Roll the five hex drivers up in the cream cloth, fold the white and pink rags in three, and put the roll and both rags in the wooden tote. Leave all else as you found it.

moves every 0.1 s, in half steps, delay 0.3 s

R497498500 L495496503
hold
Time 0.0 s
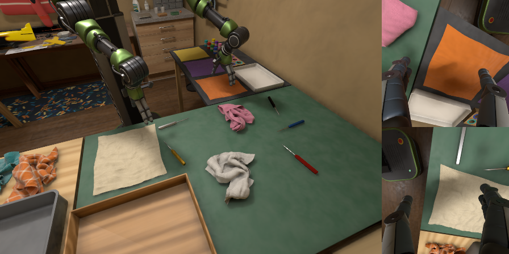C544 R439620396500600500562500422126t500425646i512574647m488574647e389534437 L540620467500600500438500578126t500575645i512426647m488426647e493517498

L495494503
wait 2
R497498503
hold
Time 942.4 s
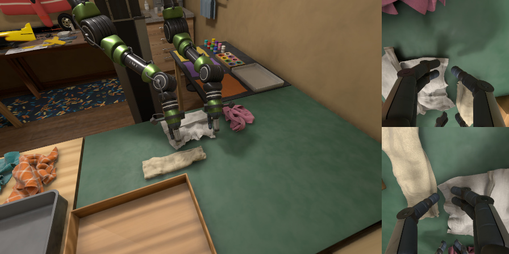C544 R479635367502600494468507595022t500480646i512519647m488519647e407547434 L520635380502600494512494401021t500520646i512482647m488481647e479561477

R498504499496500499500 L496504499496498499500
R498510499494498498500 L494510498494496498500
R498520495489496496500 L492520497490494499500
R498526495487496495500 L491524497486490497500
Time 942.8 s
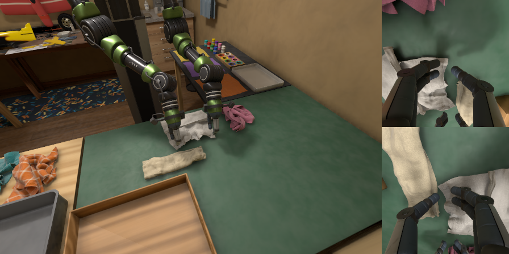C544 R479635367502600493468507594022t500480646i512519647m488519647e407547434 L520635380502600493512493401021t500520646i512482647m488481647e479561477

R498528495487496495500 L491528497486490497500
R497526497489496496500 L492526497487492495500
R498522499 L494522498
R498518499 L496518501
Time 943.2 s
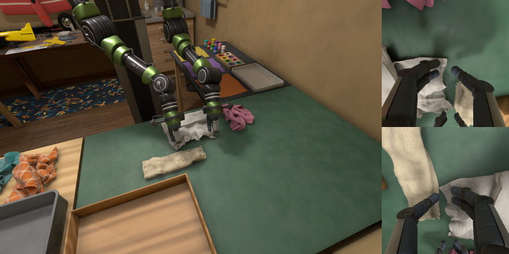C544 R479638366504599488467512594022t500480646i512519647m488519647e407547434 L519638380503599489515489402021t500520646i512482647m488481647e478561478

R497514501 L497514501
R497512501 L497512501
R497510501 L497510501
R497506501 L497508501
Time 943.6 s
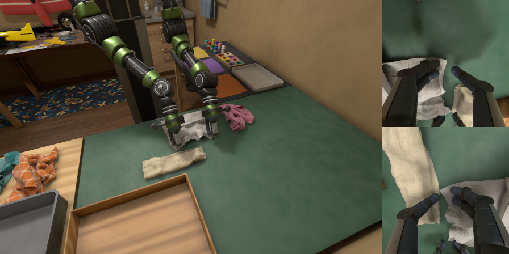C544 R480642365505599484465517592022t500480646i512519647m488519647e409546433 L519642379506598484518483403021t500520646i512482647m488481647e478561480

R493504502 L499504502
R491502501 L501502503
R485502501 L505500504
R481500500 L509500503
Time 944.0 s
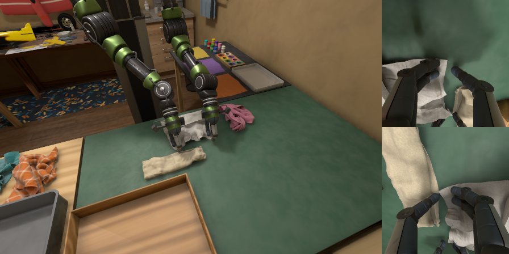C544 R480644365506599484465517592022t500480646i512519647m488519647e411544432 L519644379506598483518483403021t500520646i512482647m488481647e478561479

R478500501 L511500506
R478500501m500501500 L511500506i500499500m500499501
R478500501 L513500507
R478500501i500501501 L513500507m500498501
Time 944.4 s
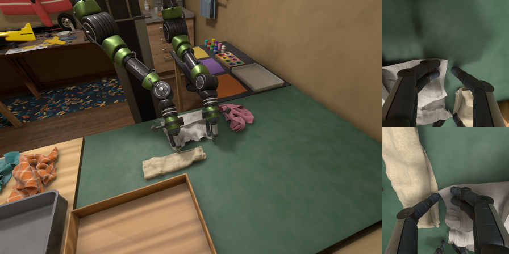C544 R479644365506598484466517592021t500480646i512518646m488518646e410545432 L519644379506598483518483403021t500520646i512482646m488482646e478561479

R478500501m500502501 L513500507
R480500502i500502501 L511500506i500499501m500497501
R481500500m500502501 L511500506500500500500
R481500500 L511500506m500496501
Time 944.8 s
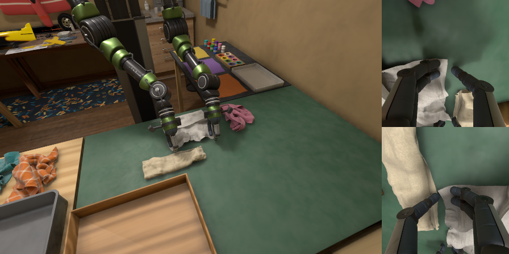C544 R476644365506599484466517592020t500480646i512518646m488517646e406548434 L521644380506598484518483403020t500520646i512482646m488483646e479561479

R483502500 L511500506i500498501
R485502501m500502501
Ri500503501 L505500504
Rm500503501 Lm500496502
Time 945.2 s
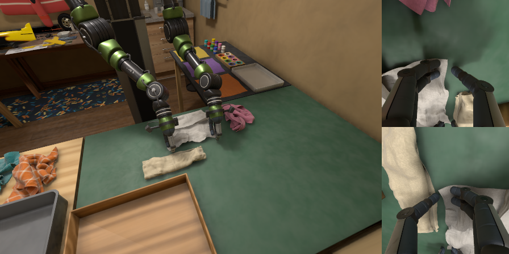C544 R473644365506599484466517592021t500480646i512518647m488518646e403550435 L523644381505598484518483403020t500520646i512482646m488483646e479561479

hold
Lm500496501
Li500498500
Ri500503501
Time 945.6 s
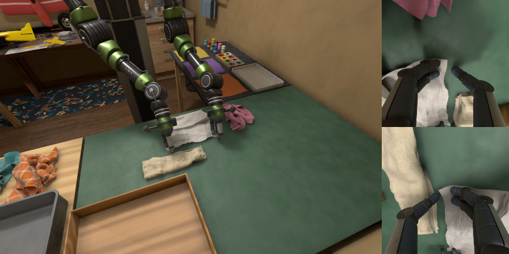C544 R472644364506598484466517592021t500480646i512518647m488518647e402551436 L524644381505598484518483403021t500520646i512482647m488482647e480561479

L497500501502500501500
R495500502504500501500 L499500502504500501500
R496500501509500503500 L499498502509500503500
R496498501515500505500 L499498502514500503500
R497498501519500507500m500503501 L499498504520500505500
R497498501523500508500 L499498504523500506500i500501500m500498501
R497500501525498509500m500503500 L501498504525500509500
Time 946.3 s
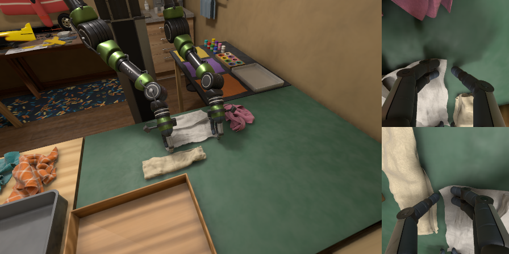C544 R472644364505599486466515593021t500480646i512518647m488518647e402551435 L525644381505599486518485403022t500520646i512481647m488481646e480561478

R497500501523498508500m500502500 L501500504523500508500m500499501
R497500501517500506500i500500499m500500499 L501502504517500506500m500501500
R497502501511500504500m500498500 L499502504511500504500m500503499
R495502502i500499500m500498500 L499502504
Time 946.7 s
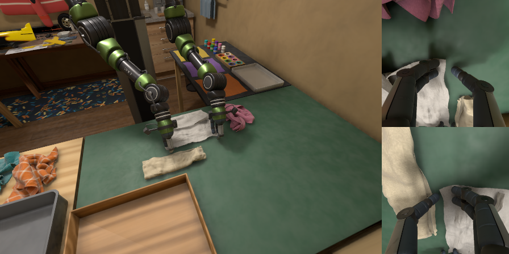C544 R471644365501600497465503594023t500480646i512520647m488520647e406547431 L525644382501600498518497402023t500520646i512481647m488479647e483559473

R494504504504500499500i500499500 L497502503504500501500
L497504503
hold
R496504505502500501500 Lt500499499
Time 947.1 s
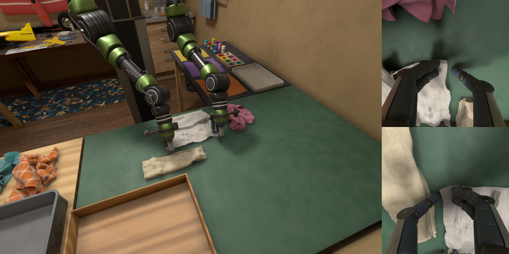C544 R471644364498600505465494593022t500480646i512520646m488519647e410541425 L525645383498600505518506402022t500520646i512481647m488481647e485557469

hold
hold
Lt500499500
Rt500504500i500496500m500495500 Lt500497500i500504500m500505500
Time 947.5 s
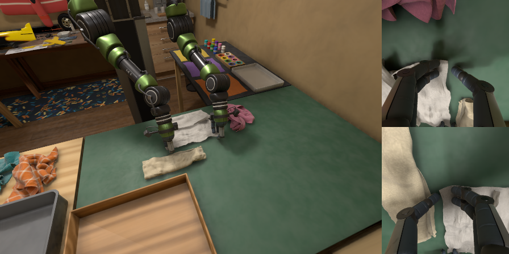C544 R471644364498600506465494593021t500480645i512519647m488519647e410541425 L525645382498600506518506402022t500520646i512481647m488481647e485557468

Ri500495500m500494500 Lt500496501i500505500
Rt500505500i500495500m500494500 Li500505500m500505500
R494504506t500505500i500495500m500494500 Lt500496500i500505500m500506500
Rt500505500i500495500m500494500 Lt500494500i500505500m500505500
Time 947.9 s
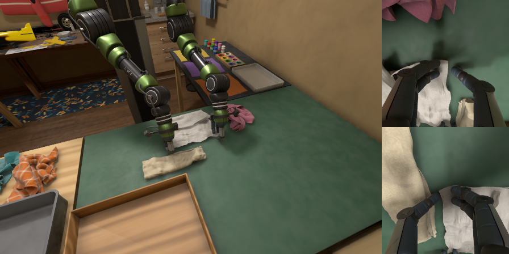C544 R471644364498600506465494593019t500481645i512518647m488517647e411541425 L525645382498600506518506402019t500519645i512483647m488483647e485557468

Rt500505500i500495500m500494500 Lt500494500i500505500m500506500
Rt500505500i500495500m500494500 Lt500495500i500505500m500506500
Rt500505500i500495500m500494500 Lt500494500i500505500m500506500
Rt500505500i500495500m500494499 Lt500494500i500505500m500506500
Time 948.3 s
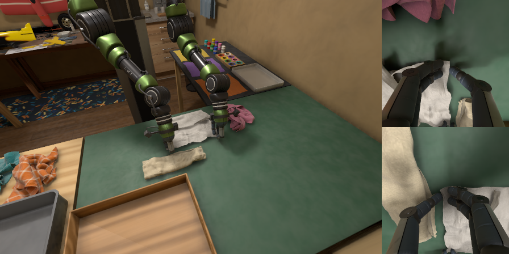C544 R472644364498600506465494593008t500486646i512512647m488510647e411540425 L525645382498600506518506402009t500515646i512489647m488489647e485557468

Rt500505500i500494500m500494499 Lt500494500i500506500m500506500
Rt500505500i500494500 Lt500494499i500506499m500506499
Rt500506500i500494500 Lt500493499
Rt500506499 Lt500496498i500502499
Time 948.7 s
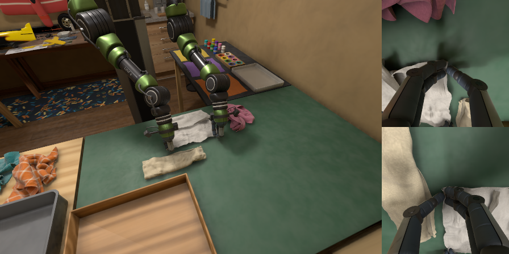C544 R471645364498600506465493593000t500490646i512506647m488504647e411540425 L525645382498600506518506402000t500510646i512494647m488494648e485557468

Lt500493497i500504498m500507497
Rt500506497i500494497m500494498 Lt500490495i500507497m500510496
Rt500509496i500491496m500492497
Rt500511495m500491496 Lm500510496
Ri500491496
hold
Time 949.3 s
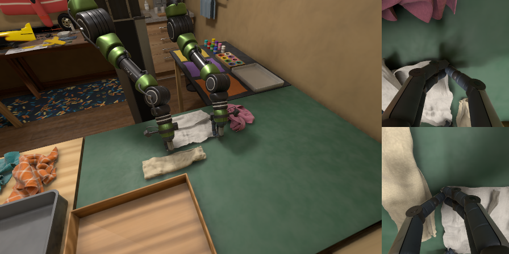C544 R471644364498600506465493593000t500492647i512503648m488503648e411540424 L525645383498600506518507402000t500508646i512497647m488496648e485557468

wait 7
Rt500517491i500486493m500487493 Lt500485493i500512495m500513494
Rt500525486i500480489m500480489 Lt500477487i500518490m500520489
Rt500528483i500477487m500477487 Lt500474484i500521488m500523487
Rt500528483
hold
hold
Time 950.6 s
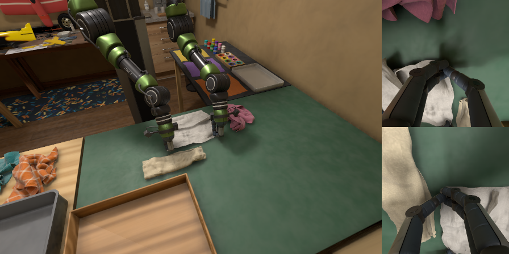C544 R471645365498600507465493593000t500493646i512501647m488502647e411540424 L525645383498600506518507402000t500503644i512498646m488500646e485557468

R496500505 L499498502
R497498503 L499496502
R497494503498500499500 L499492502498500499500
R495488502496500499500 L497488501
R494484504494500498500 L497482503496500499500
R496478505494500498500 L496480505494500498500
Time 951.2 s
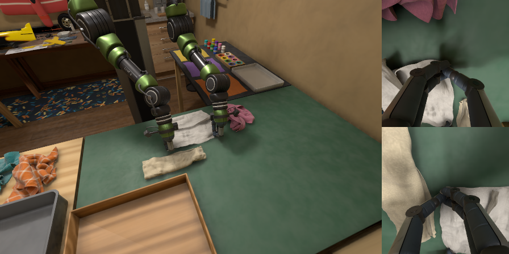C544 R471645365498600507465493593000t500494645i512501647m488502647e411541425 L525645383498600506518507402000t500502643i512499646m488501646e485557468

R495478507492500497500 L495478507492500497500
R495478507492500497500 L495478507492500497500
R495480507492500497500 L496480505492500497500
R496482505 L496484505
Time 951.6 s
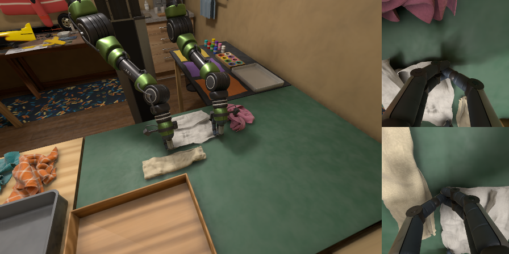C544 R471643365499600505465495593000t500494645i512501647m488501647e407545428 L525643383498600505518505402000t500501643i512500645m488501646e484558470

L497490503496500499500t500498500i500501499m500500499
R497494501498500499500
L499496502t500498500i500501499m500500499
hold
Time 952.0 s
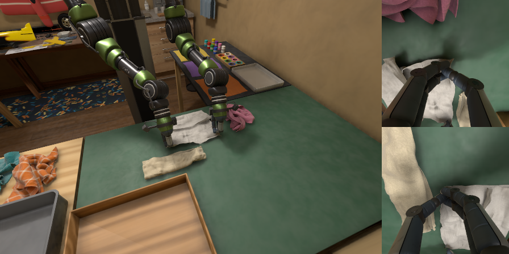C544 R471640366500600501465499594000t500494645i512501647m488501647e403549432 L524640384500600501518501402000t500501643i512500645m488502646e482559474

Lt500500499i500501499m500500499
R497498503 Lt500502500i500500499m500499499
Lt500503501i500499500m500498500
Lt500501501i500501500m500499500
Lt500501500i500501500
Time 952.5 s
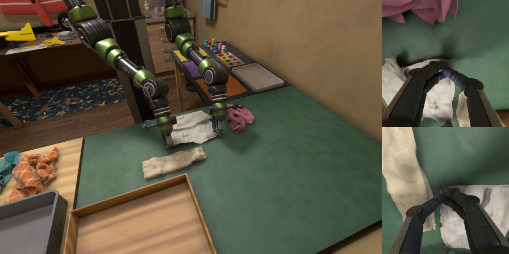C544 R471639366500600500465500594000t500494645i512501647m488501647e403549433 L525639384500600500518500402000t500502644i512497646m488498647e482560475

Lt500503500i500499500m500498500
L498498499502500501500t500510501i500492500m500491500
L498498499504500501500t500517502i500484501m500483501
L500500500506500502500t500518502i500483501m500483501
L500500500506500502500
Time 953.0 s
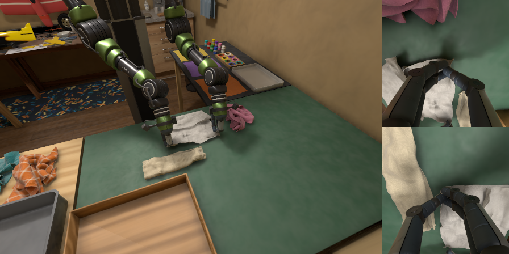C544 R471639366500600500465500594000t500494645i512501647m488501647e402550433 L525639384500600500518500402000t500504643i512496646m488497646e482560475

L501498498506500502500t500505500
L500498500506500500500i500498500m500498500
L500500500508500501500
L500500500508500501500
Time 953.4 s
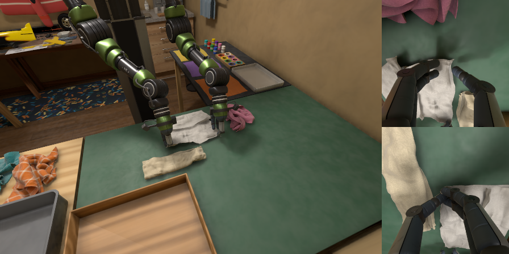C544 R471639366500600500465500594000t500494645i512501647m488501647e402550433 L525639384499600503518503402026t500522645i512480647m488480647e483559473

L501498498508500503500t500499500i500501499m500501499
L500498500
L500498500504500501500m500501500
L500500500504500501500
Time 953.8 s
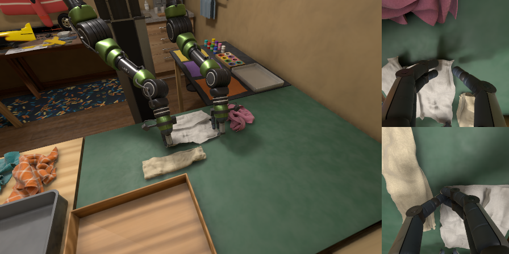C544 R471639366500600500465500594000t500494645i512501647m488501647e402550433 L525640384498600507518507402027t500523645i512479647m488479647e484558471

hold
hold
hold
hold
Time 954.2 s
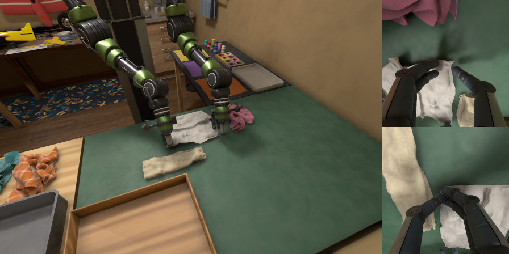C544 R471639366500600500465500594000t500494645i512501647m488501647e402550433 L525640383497599510518510402025t500522645i512480646m488480647e485557469

L497500503
L494504504
L492510504502500501500
L492514504
L492516504
L492516504
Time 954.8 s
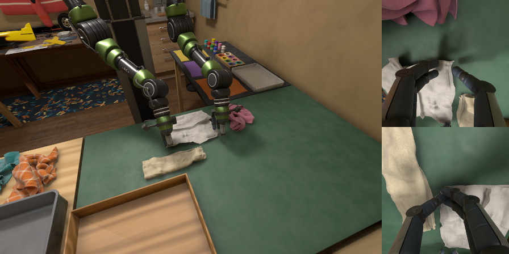C544 R471639366500600500465500594000t500494645i512501647m488501647e402550433 L525640383497599510518511402025t500522645i512480646m488480647e485557468

L495514502
L495514502
L497510501
L497508501
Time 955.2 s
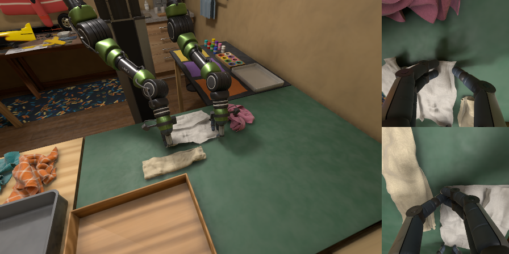C544 R471639366500600500465500594000t500494645i512501647m488501647e402550433 L524643384496599511518512402025t500522645i512480646m488480647e485556467

L497506503502500501500
hold
Lt500502501
hold
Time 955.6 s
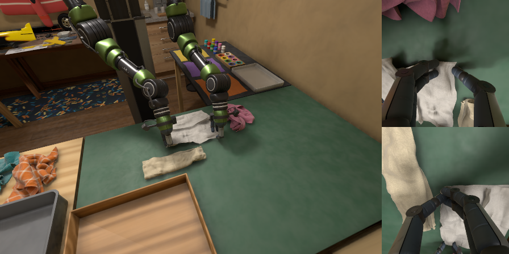C544 R471639366500600500465500594000t500494645i512501647m488501647e402550433 L524645384496599511518511402024t500521645i512480646m488480647e485556467

hold
Lt500498501i500504500m500505500
Lt500497501
Lm500505500
Lt500496501i500504501m500505500
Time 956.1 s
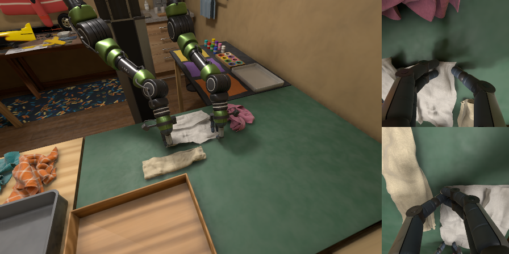C544 R471639366500600500465500594000t500494645i512501647m488501647e402550433 L524645383496599511518511402023t500520645i512480646m488480647e486556466

Lt500495500i500504500m500505500
Lt500495500i500505500m500505500
Lt500494500i500505500m500506500
L497506508t500495500i500505500m500506500
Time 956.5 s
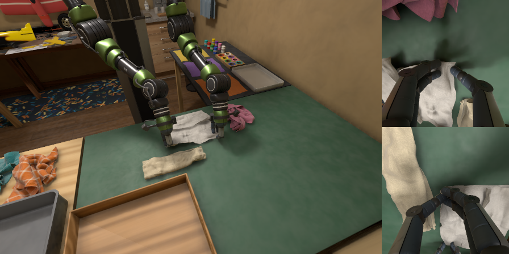C544 R471639366500600500465500594000t500494645i512501647m488501647e402550433 L524644383496599511518511402016t500518646i512484647m488486647e486556466

Lt500495500i500505500m500506500
Lt500494500i500506500m500506500
Li500505500m500506500
Lt500494500i500506500m500506500
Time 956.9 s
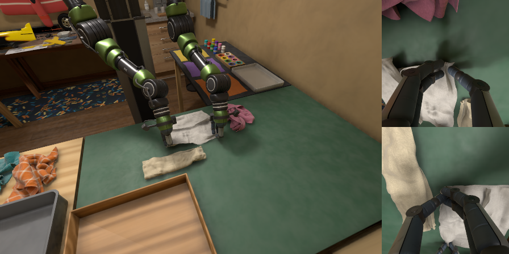C544 R471639366500600500465500594000t500494645i512501647m488501647e402550433 L524644383496599511518511402005t500513646i512490647m488492647e486556466

Lt500493499i500506499m500505499
Lt500497499i500504499m500504498
Lt500493497i500504498m500507497
Lt500490496i500506497m500510496
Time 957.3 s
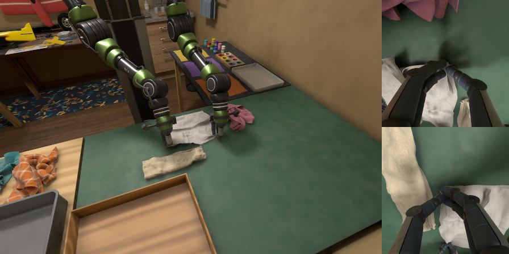C544 R471639366500600500465500594000t500494645i512501647m488501647e402550433 L524644383496599511518511402000t500511647i512494647m488495648e486556466

Lt500489495i500506497m500510496
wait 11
Lt500483492i500510495m500515493
Lt500475486i500517491m500521488
Lt500471483i500520489m500524486
hold
hold
hold
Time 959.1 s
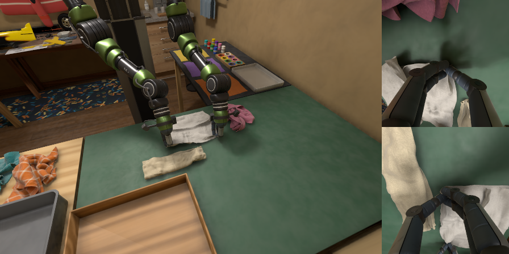C544 R471639366500600500465500594000t500494645i512501647m488501647e402550433 L524645383496599511518512402000t500508646i512499645m488497647e486556466

L496502505500500500500
L498498506498500499500
L498492506
R499496502 L498484506496500499500
R499494504 L498478506494500498500
R496492505 L497476508492500497500
R495488507498500499500 L497472508491500497500
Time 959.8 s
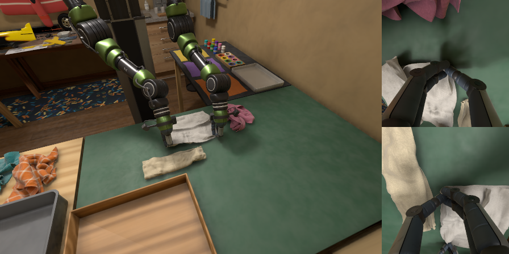C544 R471639366500600500465500594000t500494645i512501647m488501647e402550433 L524644384496599510518511402000t500508645i512499645m488497648e485556467

R495486509496500499500 L497470509489500496500
R495482513 L495466513489500496500
R491478518494500498500 L493464519487500495500
R489472524494500498500 L489462524487500495500
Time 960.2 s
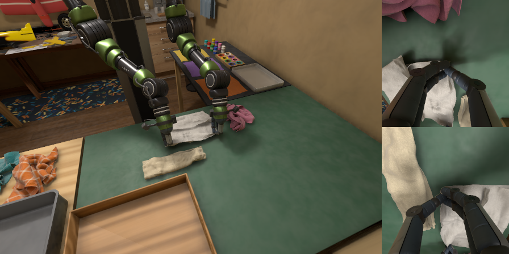C544 R471638366500600500465500594000t500494645i512501647m488501647e402550434 L524641384497600507518507402000t500507645i512499645m488497647e483558471

R488468528492500497500 L487462529487500495500
R488468528492500497500 L488466528489500496500t500474484
R489476524 L490472522491500497500
R495484515496500499500 L493482514
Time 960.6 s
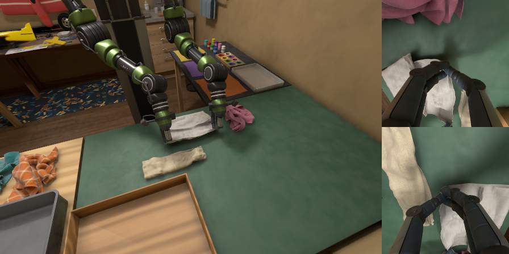C544 R470635369501600497465503593000t500494645i512501647m488501647e398553438 L524636387500600500519500402000t500507645i512499645m488497647e480561479

hold
hold
hold
hold
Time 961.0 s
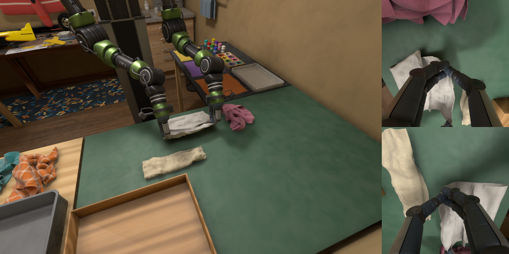C544 R468631372502600494465507593000t500495645i512501647m488501647e393557443 L522631390502600494518493402000t500507645i512499645m488497647e476563486

hold
R495494509498500499500 L497494509498500499500
R492490516496500499500 L496490518494500498500
R488484528492500497500 L496484530492500497500
